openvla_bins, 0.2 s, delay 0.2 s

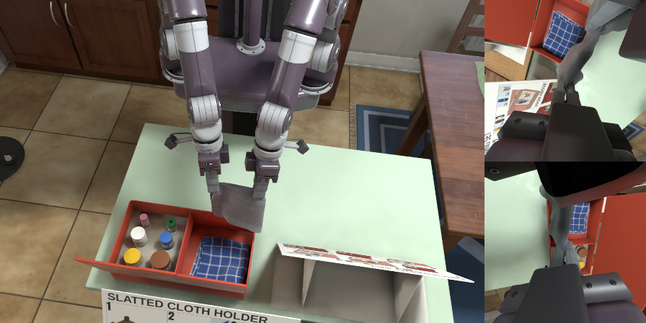R -73 59 1063, 5 78 63, 8 62 -78, 8. L 42 74 1059, -13 76 64, -11 -65 75, 8. Base. Camera 1155, 3 -58 -81

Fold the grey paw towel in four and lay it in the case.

130 128 128 128 128 128 15 130 128 128 128 128 128 12 128 126 128
